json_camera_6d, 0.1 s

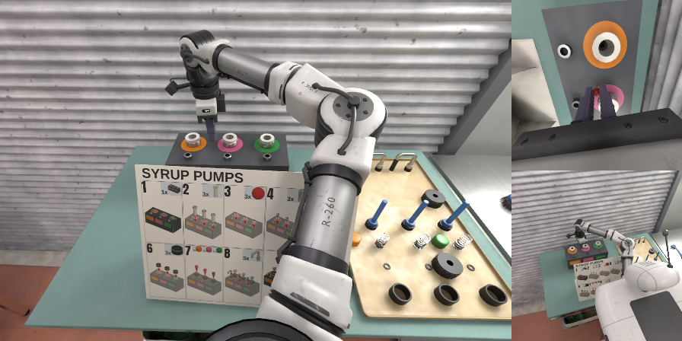R -122 -100 667, 0 72 69, -12 -69 72, 12. Base. Camera 566, 0 -72 -69
{"arm": {"position": [-0.122, -0.100, 0.667], "rotation": [-0.993, 0.083, -0.086, -0.120, -0.685, 0.718], "gripper": 0.012}, "base": [0.000, 0.000, 0.000]}

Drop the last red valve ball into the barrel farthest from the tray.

{"arm": {"position": [-0.170, -0.112, 0.678], "rotation": [-0.993, 0.083, -0.087, -0.120, -0.689, 0.714], "gripper": 0.000}, "base": [0.000, 0.000, 0.000]}
